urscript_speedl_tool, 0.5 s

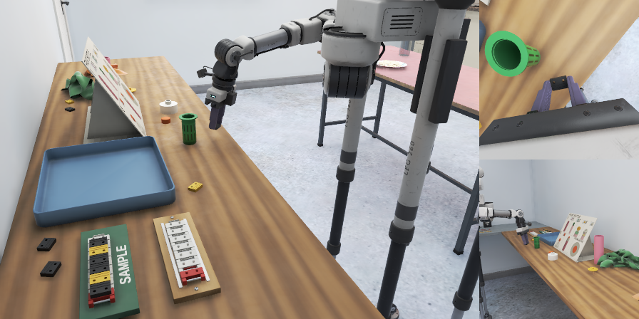R -74 443 1149, -20 98 8, 40 0 92, 31. Base. Camera 501, 0 44 90, 100 0 0

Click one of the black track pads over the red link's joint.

speedl(in_tool([-0.065, -0.221, -0.081, 0.19, 0.00, -0.87]), a=5)
rq_move(255)
set_base([0.000, 0.000, 0.000])
